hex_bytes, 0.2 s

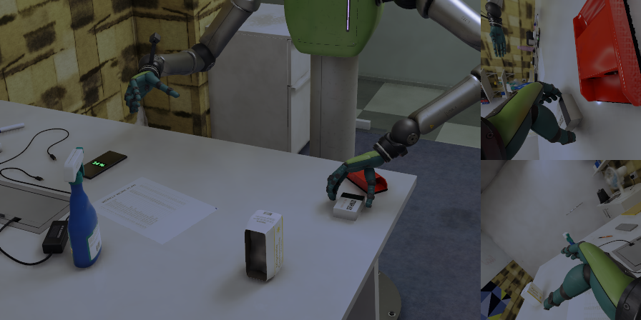R -246 707 1721, 59 19 -78, -77 -15 -62, 96, tips 15 -12 123, 21 106 124, 4 106 125, -13 107 122, -28 104 102. L 254 957 1589, -27 78 -57, 90 1 -43, 81, tips 15 1 124, 21 -95 125, 4 -95 125, -12 -95 122, -28 -95 107. Camera 984, -2 46 89, 100 4 0

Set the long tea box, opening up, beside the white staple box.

8008008008008008000008008008008008008008008008008008008008008008007A580675180080080018C7FE81D8008017D88017FF7DF8007FF7E08017F87E27EC
